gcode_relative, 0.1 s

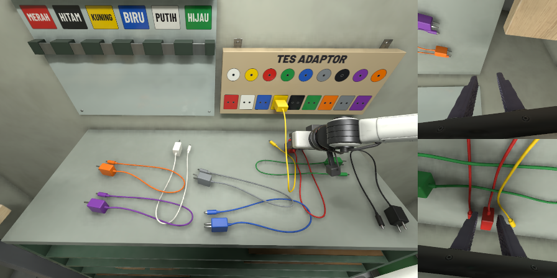R 508 -450 30, 58 -20 -79, 32 95 -1, 40. L 484 370 214, 70 2 -71, -4 100 0, 40. Base. Head -16 43. Camera 150 -23 500, 70 -20 -68, -28 -96 0

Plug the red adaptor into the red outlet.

T1 G91 G1 X0.3 Y-0.1 Z-1.0
